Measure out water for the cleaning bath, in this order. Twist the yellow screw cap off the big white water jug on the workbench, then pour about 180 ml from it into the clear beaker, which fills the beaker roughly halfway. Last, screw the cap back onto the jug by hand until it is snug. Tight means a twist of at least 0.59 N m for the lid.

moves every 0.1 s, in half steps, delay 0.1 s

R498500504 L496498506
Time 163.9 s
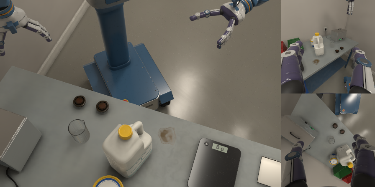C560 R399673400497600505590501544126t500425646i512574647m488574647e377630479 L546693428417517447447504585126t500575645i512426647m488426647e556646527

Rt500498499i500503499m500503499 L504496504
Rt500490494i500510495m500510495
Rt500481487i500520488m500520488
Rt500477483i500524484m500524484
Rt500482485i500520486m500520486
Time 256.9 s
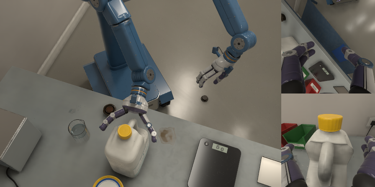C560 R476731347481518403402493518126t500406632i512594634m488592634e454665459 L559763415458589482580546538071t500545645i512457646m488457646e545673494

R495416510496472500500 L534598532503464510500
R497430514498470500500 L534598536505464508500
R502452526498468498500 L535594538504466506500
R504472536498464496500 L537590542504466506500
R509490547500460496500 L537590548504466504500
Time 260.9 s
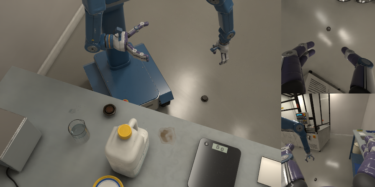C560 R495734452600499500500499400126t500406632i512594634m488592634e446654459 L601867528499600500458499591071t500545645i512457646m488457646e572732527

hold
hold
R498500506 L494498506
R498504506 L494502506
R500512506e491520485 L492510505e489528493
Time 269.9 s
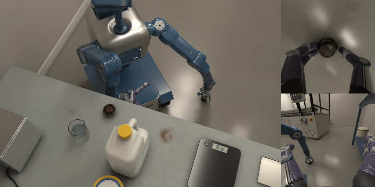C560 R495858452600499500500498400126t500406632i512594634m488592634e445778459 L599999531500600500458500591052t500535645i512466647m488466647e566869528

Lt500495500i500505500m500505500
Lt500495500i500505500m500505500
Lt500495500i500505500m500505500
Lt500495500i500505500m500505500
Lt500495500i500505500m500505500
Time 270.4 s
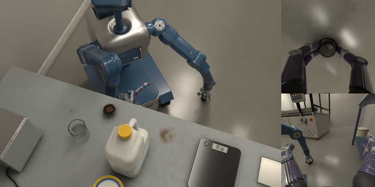C560 R495858452600499500500498400126t500406632i512594634m488592634e445778459 L599999531500600500458500591041t500529645i512472647m488471647e566869528

Lt500498499i500502499m500502499
Lt500491498i500507498m500507498
Lt500485496i500511497m500512497
Lt500483495i500513497m500513497
Lt500483495i500514497m500514497
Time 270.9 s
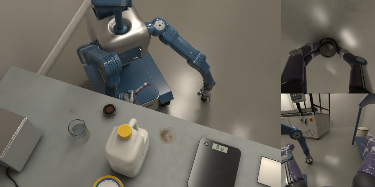C560 R495858452600499500500498400126t500406632i512594634m488592634e445778459 L599999531500600500458500591039t500528645i512472647m488472647e566869528

Li500514496m500515496
Li500515496
hold
hold
R500494502 L496492504
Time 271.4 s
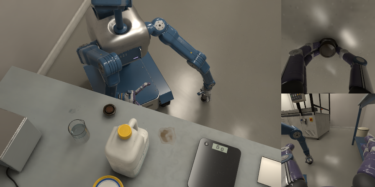C560 R495858452600499500500498400126t500406632i512594634m488592634e445778459 L599999531500600500458501591039t500527645i512472647m488472647e566869528

R500488502e493500486 L496486504e494500500
R498482502e493494484 L496478502e492494501
R498476502e495488484 L494472502e490488501
R500472504e497482486 L494466502e492482501
R500464504e497476486 L494460502e492476501
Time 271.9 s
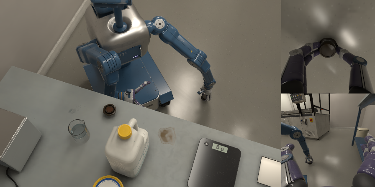C560 R495853452600499500500498400126t500406632i512594634m488592634e445773459 L599997531500600500458500591039t500527645i512472647m488472647e566863528

R500458504e495470486 L496454502e494470500
R500452502e495464490 L496448504e496464498
R500446502e494458494 L496442504e500454496
R500448504e494460494 L494444502e500456496
R500454504e495466490 L494450504e496464498
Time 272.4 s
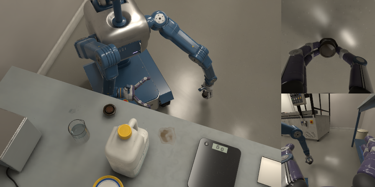C560 R495840452600499501500498400126t500406632i512594634m488592634e445761460 L599984531500600500458501591039t500527645i512472647m488472647e567850528

R500460504e495472484 L494456504e492472501
R500460502e495472484 L494456504e492472501
R500458502e495470486 L494454502e492470499
R500456504e495468486 L494452504e494468498
R500456504e495468486 L494452504e494468498
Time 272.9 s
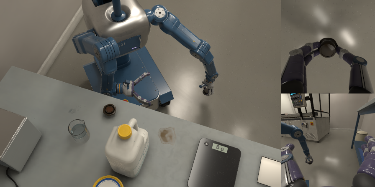C560 R495828452600499501500498400126t500406632i512594634m488592634e445749461 L599971531500600500458500591039t500527645i512472647m488472647e568839528

R500458504e493470484 L494456504e492472501
R498460504e493472482 L494458504e490474501
R500458504e493468484 L494454502e492468499
R500458504e495470486 L494452502e492468499
R500454502e493466486 L494450504e494464498
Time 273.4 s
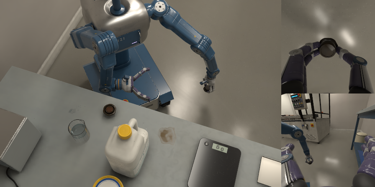C560 R495818452600499501501498400126t500406632i512594634m488592634e445738461 L599961531500600500458500591039t500527645i512472647m488472647e568828528

R500456504e493468486 L494452504e494468498
R500458504e495470486 L494454504e492470499
R500460504e495470484 L494456504e492472499
R500458504e493470484 L492456505e492472499
R500458504e493470484 L492454505e492470499
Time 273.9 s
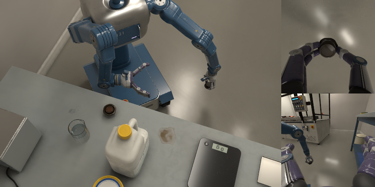C560 R495807452600499501500498400126t500406632i512594634m488592634e445727461 L599950531500600500458500591039t500527645i512472647m488472647e568817528

R498460504e493470482 L494454504e492472499
R500460504e493470482 L494454504e490472499
R500454504e493466484 L494452504e492468499
R500456504e493468484 L492452505e492470499
R500454504e493466486 L492450505e492466499
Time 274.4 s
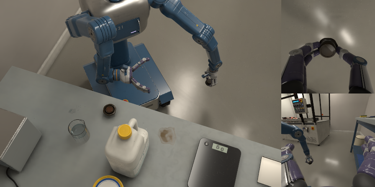C560 R495796452600499501501498400126t500406632i512594634m488592634e445716460 L599939531500600500458500591039t500527645i512472647m488472647e568805528

R500454504e493466486 L494450504e492468499
R500454504e493466484 L494450504e492468499
R500456504e493468482 L492452505e492468499
R500456504e493466484 L492452505e492468499
R498458504e493470484 L492454505e492470499
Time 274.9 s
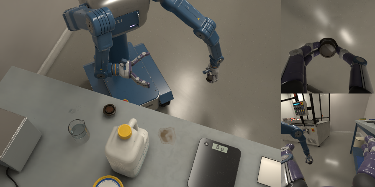C560 R495784452600499500500498400126t500406632i512594634m488592634e445704460 L599927531500600500458500591039t500527645i512472647m488472647e567794528

R500454504e491466487 L494450504e494466496
R500456504e493466484 L494450504e492468499
R500456504e493466484 L492450505e492466499
R500456504e493468484 L492452505e492468499
R498456504e491468485 L492452505e492470499
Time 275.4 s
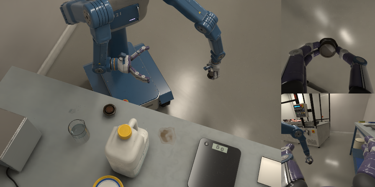C560 R495772452600499500500498400126t500406632i512594634m488592634e445693461 L599916531500600500458500591039t500527645i512472647m488472647e568782528

R498456504e491468485 L492452507e492468499
R500458504e493468484 L492452507e492470499
R500460504e495472482 L492456505e490474499
R500464506e495474480 L492460505e486478499
R500468504e494480476 L492464505e482484503
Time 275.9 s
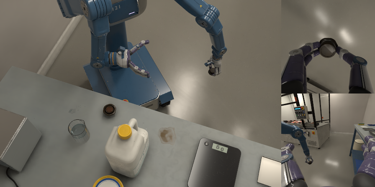C560 R495762452600499500500498400126t500406632i512594634m488592634e445682460 L599905531500600500458500591039t500527645i512472647m488472647e567772528

R500476504e493488478 L492472507e486492501
R498484504e491494483 L492478505e490496499
R498490504e491500487 L492484505e492502497
R500494504
hold
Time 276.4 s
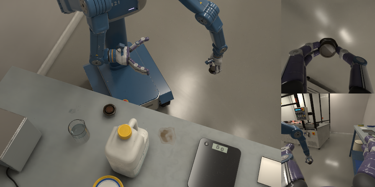C560 R495758452600499500500498400126t500406632i512594634m488592634e445679459 L599902531500600500458500591039t500527645i512472647m488472647e566768529

hold
hold
R498494506 L492490505
R500484506e491494487 L492480505e492498499
R500470504e493480484 L492464505e490482499
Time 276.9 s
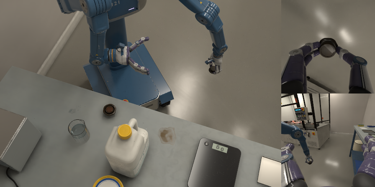C560 R495757452600499500500498400126t500406632i512594634m488592634e445677460 L599901531500600500458500591039t500527645i512472647m488472647e567767529

R500454504e491466485 L492448507e494466496
R498446506e489458491 L492440507e498454494
R498444506e489456493 L492438505e500454494
R500454506e491464487 L490448507e494466496
R500456504e493468484 L492452507e492468497
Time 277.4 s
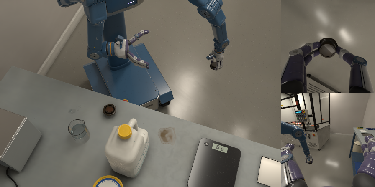C560 R495743452600499500500498400126t500406632i512594634m488592634e445664461 L599886531500600500458500591039t500527645i512472647m488472647e568753528

R500458504e491470485 L492454505e490472497
R500456504e491468483 L492452505e492470497
R500462506e493474478 L490456507e488476499
R500472506e492484474 L492466507e482488501
hold
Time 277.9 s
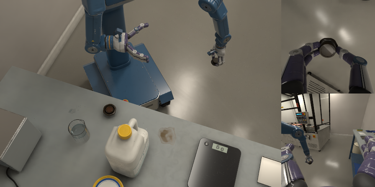C560 R495734452600499500500498400126t500406632i512594634m488592634e445654460 L599877531500600500458500591039t500527645i512472647m488472647e567744529

hold
hold
hold
hold
Rt500505505i500492506m500493506 L488490499498500502500t500485496i500515495
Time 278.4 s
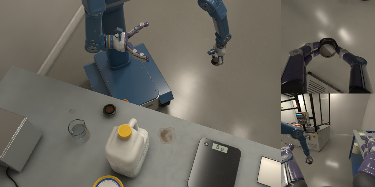C560 R495734452600499500500498400126t500406632i512594634m488592634e445654459 L599878531500600500458500591039t500527645i512472647m488472647e567744529

Rt500510508i500488509m500488509 L483490489496502504500
Rt500511508m500488508 L476486476492506507500
Rt500513508i500486508m500486508 L470484464491510509500
Rt500512506i500485505m500487505 L465478448487512511500
Rt500510504i500486504m500488503 L458474437485514515500
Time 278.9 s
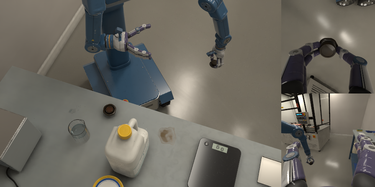C560 R495734452600499500500498400126t500422643i512576645m488575645e446654460 L594875521494600494463504593039t500528645i512472647m488472647e567741525

Rt500508502i500490501m500490501 L451466427483518517500
Ri500486501m500487501 L449462421481520519500
Rt500504500i500487500m500488500 L449458419479520519500
Rt500508500i500488500m500488500 L449454421479520517500
Rt500511500i500490500m500489500 L451450425479520517500
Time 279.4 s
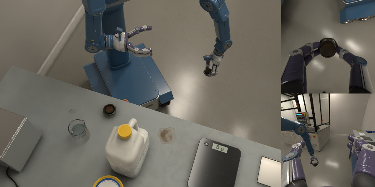C560 R495734452600499500500498400107t500432646i512556647m488556647e446654460 L581866499475595480479514597039t500528645i512472647m488472647e567734518

Rt500510500i500495500m500495500 L449446425477520518500
Rt500509500i500496500m500496500 L449442427477520518500
Rt500509500 L449440431477520518500
Rt500501500i500496500m500497500 L450436435477522516500
Rt500513501i500487500m500487500 L450432435477522516500
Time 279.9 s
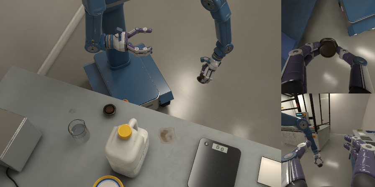C560 R495734452600499500500498400086t500446646i512549646m488550647e446654460 L568851479457585469494532595039t500528645i512472647m488472647e566725511

Rt500503500i500500501m500499500 L450430441477522516500
Rt500511500i500495500m500494500 L450428445477522516500
Rt500498499i500506500m500506500 L452426447477522516500
L453422449477522516500
L453418453475522514500
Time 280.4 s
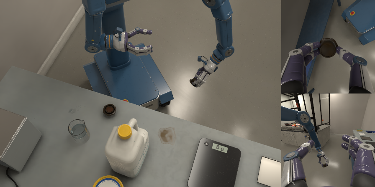C560 R495734452600499500500498400078t500452646i512547647m488547647e446654460 L555832463439571464507551586039t500528645i512472647m488472647e565714505

L451416457475522516500
L453414461475522516500
L454412465475522514500
L454410471475522514500
L454408475473522514500
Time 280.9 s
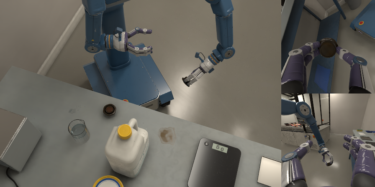C560 R495734452600499500500498400082t500450645i512549647m488549647e446654460 L542809452424553464516570569039t500528645i512472647m488472647e562702501

L457408479473522514500
L457406483475522516500
L457404487475524516500
L457402491473524514500
L460400495473522514500
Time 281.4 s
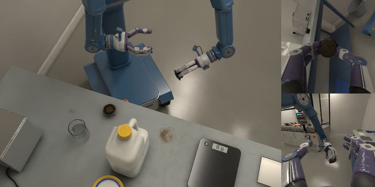C560 R495734452600499500500498400082t500450645i512549647m488549647e446654460 L530784447411535471519586547039t500528645i512472647m488472647e559690499

L462400499473522516500
L462400505473522516500
L462400508473522516500
L465400512473522516500
L467404516475522516500
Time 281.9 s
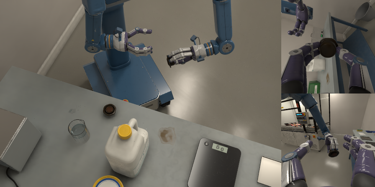C560 R495734452600499500500498400082t500450645i512549647m488549647e446654460 L519757448403517484513597520039t500528645i512472647m488472647e554676498

L471410520477520516500
L475416520477518514500
L479430519481514511500
L485446517487512511500
L489462515491508509500
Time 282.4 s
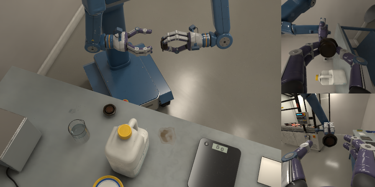C560 R495734452600499500500498400082t500450645i512549647m488549647e446654460 L513736452400504497504600500039t500528645i512472647m488472647e549666500

L493478511494504504500
L496488506
hold
hold
L498498504500500500500
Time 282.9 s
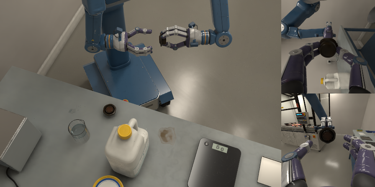C560 R495734452600499500500498400082t500450645i512549647m488549647e446654460 L512734453400502499502600498039t500528645i512472647m488472647e548665500

hold
hold
L500498504500500500500
hold
hold
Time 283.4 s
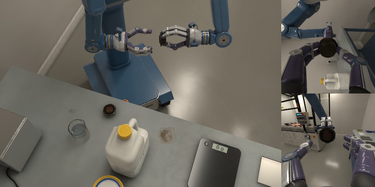C560 R495734452600499500500498400082t500450645i512549647m488549647e446654460 L512733453400502500502600498039t500528645i512472647m488472647e548665500

L498498504
hold
hold
L494500504
L490500503
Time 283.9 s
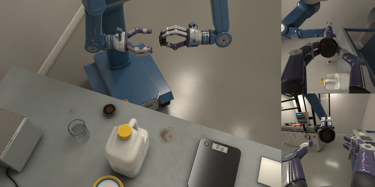C560 R495734452600499500500498400082t500450645i512549647m488549647e446654460 L512734453400502499502600498039t500528645i512472647m488472647e548665500

L482500503
L476500502
L468500500
L464500500
L466500500
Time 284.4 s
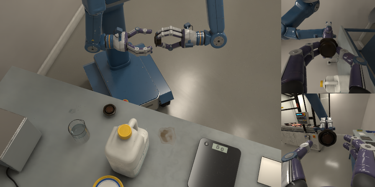C560 R495734452600499500500498400082t500450645i512549647m488549647e446654460 L505734453400502500502600498039t500528645i512472647m488472647e543663497

L472500500
L480500501
L488500503
L494498502
hold
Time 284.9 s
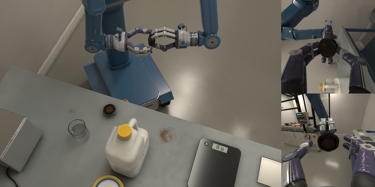C560 R495734452600499500500498400082t500450645i512549647m488549647e446654460 L501734452400502499502600498039t500528645i512472647m488472647e539663495

L498498504
hold
Rt500507500i500496500m500495500
hold
Ri500496500
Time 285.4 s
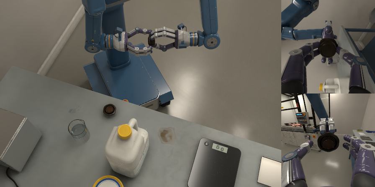C560 R495734452600499500500498400073t500456646i512546647m488545647e446654460 L501734452400502499502600498039t500528645i512472647m488472647e539663495

Rt500502500i500495500m500495500
Rt500503500i500495500m500495500
Rt500504500i500495500m500495500
Rt500504500i500495500m500495500
Rt500505500i500495500m500495500
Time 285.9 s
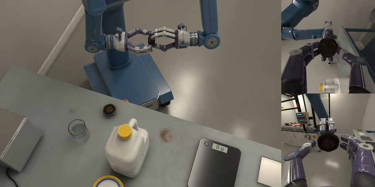C560 R495734452600499500500498400063t500460646i512540647m488539647e446654460 L501734452400502499502600498039t500528645i512472647m488472647e539663495

Rt500505500i500495500m500495500
Rt500505500i500495500m500495500
Rt500505500i500495500m500495500
Rt500499500i500495500m500495500
Rt500499500i500499500m500499500
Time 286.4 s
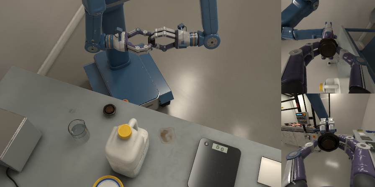C560 R495734452600499500500498400053t500464646i512534647m488534647e446654460 L501734452400502499502600498039t500528645i512472647m488472647e539663495

Rt500505499i500497499m500497499
Rt500511498i500495499m500495499
Rt500514497i500492498m500492498
Rt500512498
Rt500512498i500491499m500491499
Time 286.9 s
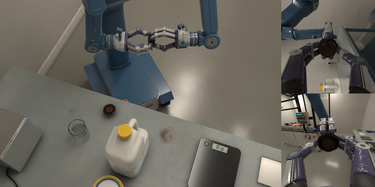C560 R495734452600499500500498400050t500466645i512533646m488533646e446654460 L501734452400502499502600498039t500528645i512472647m488472647e539663495

hold
hold
Lt500492498i500508498m500508498
Lt500499500i500499500m500500501
Lt500502500i500498500m500498500
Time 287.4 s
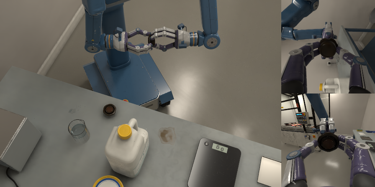C560 R495734452600499500500498400050t500466645i512533647m488533647e446654460 L501734452400502499502600498040t500529645i512472647m488471647e539663495

Lt500504500i500496500m500496500
Lt500511500i500490500m500489499
Lt500515500i500486500m500486499
Lt500512500i500489500
Lt500506500m500495500
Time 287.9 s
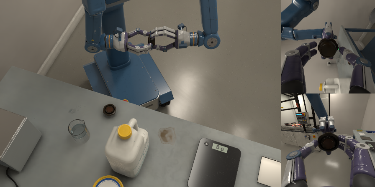C560 R495734452600499500500498400050t500466645i512533647m488533647e446654460 L501734452400502499502600498067t500543646i512459647m488459647e539663495

hold
hold
hold
hold
L500498504
